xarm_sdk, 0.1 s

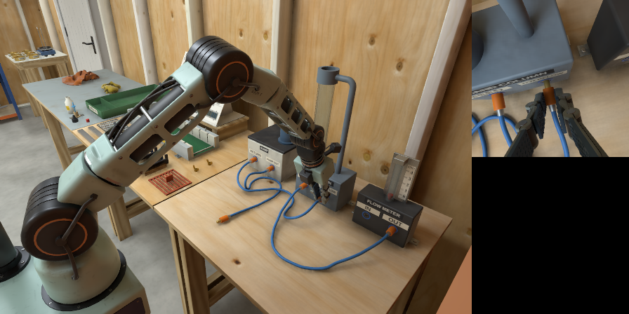R 705 -88 66, 41 0 -91, -1 -100 0, 17. Base. Camera -15 -490 670, 58 64 -50, 74 -67 -2
arm.set_servo_cartesian([705.2, -88.4, 66.3, 180.0, -24.2, -0.3])
arm.set_gripper_position(102)
base.move(0.0, 0.0, 0.0)

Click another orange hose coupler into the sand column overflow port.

arm.set_servo_cartesian([716.4, -88.5, 66.3, 180.0, -24.4, -0.4])
arm.set_gripper_position(0)
base.move(-0.1, 0.0, 0.0)
